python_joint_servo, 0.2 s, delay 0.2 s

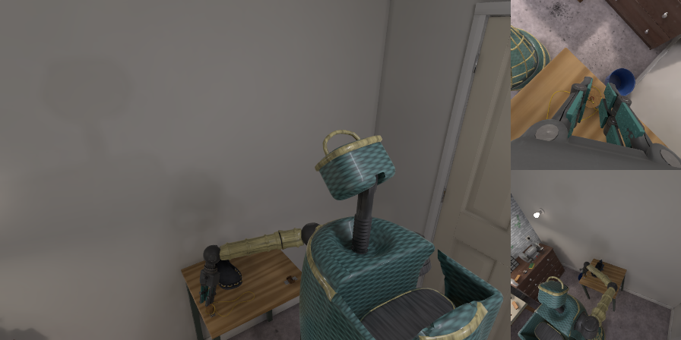R joints 63 0 93 76 78 73 131, 643 337 87, -18 29 -94, 85 53 0, 24. Torso joints 795. Camera -470 522 1313, 82 -35 -45, -42 -91 -5
arm.servo_j([1.103, 0.000, 1.628, 1.319, 1.370, 1.270, 2.286])
arm.gripper.move(0.024)
torso.move(0.795)

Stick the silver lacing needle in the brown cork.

arm.servo_j([1.105, 0.002, 1.629, 1.324, 1.370, 1.270, 2.289])
